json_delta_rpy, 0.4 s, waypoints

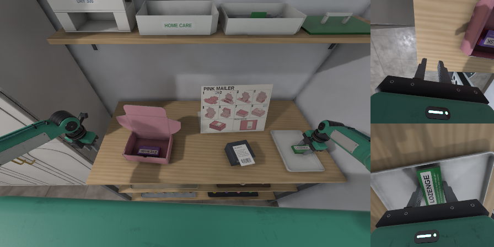R 553 -681 17, -1 0 -100, -100 -5 1, 49. L 446 470 148, -1 0 -100, -9 -100 0, 28. Base. Head 2 52. Camera 130 2 778, 61 2 -79, 4 -100 0

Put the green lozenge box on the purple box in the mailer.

{"right": {"position": {"x": -1.2, "y": 13.2, "z": 78.6}, "grip": 0.42}, "left": {"position": {"x": -0.1, "y": -0.2, "z": 0.2}}, "head": {"pan": 0.1, "tilt": -0.1}}
